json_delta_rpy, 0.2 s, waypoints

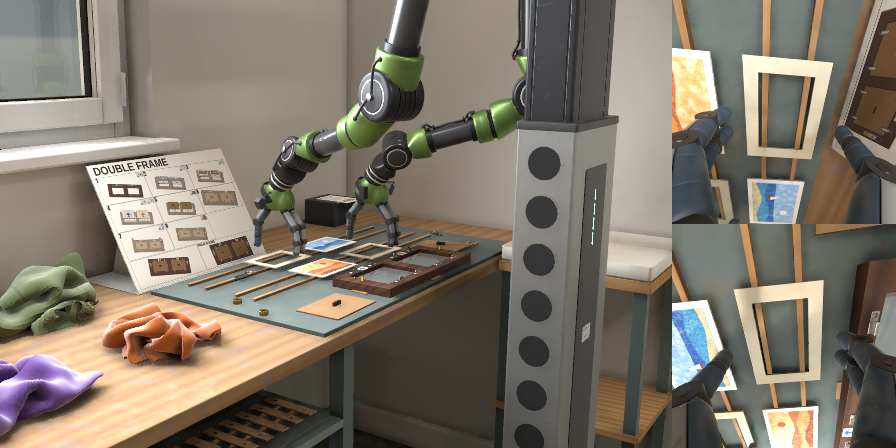R 408 -101 54, 0 0 -100, -100 0 0, 112, tips 0 -65 145, 12 64 146, -12 64 146. L 545 100 53, 0 0 -100, 100 -1 0, 112, tips 0 65 145, 12 -64 147, -12 -64 146. Base. Camera -673 1575 508, 57 -80 -21, -82 -58 0

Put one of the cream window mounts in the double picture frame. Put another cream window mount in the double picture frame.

{"right": {"position": {"x": 0.3, "y": 0.7, "z": -20.6}, "rotation": {"roll": 0.0, "pitch": 0.0, "yaw": 0.1}, "grip": 0.84, "thumb": {"thumb_x": 0.0, "thumb_y": 5.0, "thumb_z": 0.0}, "index": {"index_x": 0.0, "index_y": -5.0, "index_z": 0.0}, "middle": {"middle_x": 0.0, "middle_y": -5.0, "middle_z": 0.0}}, "left": {"position": {"x": -1.1, "y": 1.0, "z": -20.7}, "grip": 0.84, "thumb": {"thumb_x": 0.0, "thumb_y": -5.0, "thumb_z": 0.0}, "index": {"index_x": 0.0, "index_y": 4.0, "index_z": 0.0}, "middle": {"middle_x": 0.0, "middle_y": 5.0, "middle_z": 0.0}}, "base": {"forward": -0.2, "left": 0.2, "turn_left": 0.0}}
